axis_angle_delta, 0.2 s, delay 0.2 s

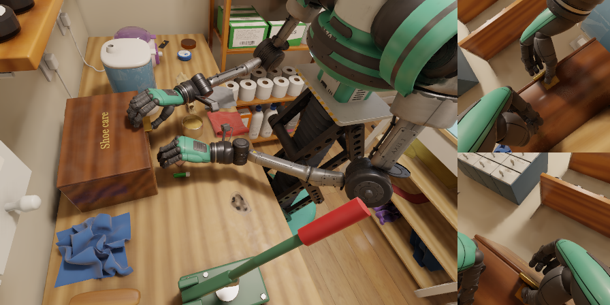R 574 -15 141, 72 37 -59, 52 27 81, 36, tips 14 22 124, 21 72 125, 4 73 126, -13 73 122, -27 75 109. L 531 47 64, 78 -13 -61, -60 10 -79, 0, tips 11 -47 121, 23 -50 126, 3 -55 127, -13 -50 121, -27 -53 110. Base. Camera 509 480 614, -24 -58 -78, -96 26 10

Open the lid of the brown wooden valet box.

right position: 0.0 0.0 0.0; gripper: 3.6; thumb: 0.1 0.0 0.0; index: 0.0 -0.1 0.0; middle: 0.0 0.0 0.0; ring: 0.0 0.0 0.0; little: 0.0 0.0 0.0
left position: 0.3 -0.4 -0.3; rotation: 0.46 0.51 0.72 0.1; thumb: 0.2 0.2 0.1; index: 0.0 -0.1 0.1; middle: 0.1 0.3 -0.2; ring: 0.0 0.0 0.0
base: 0.0 0.0 0.0
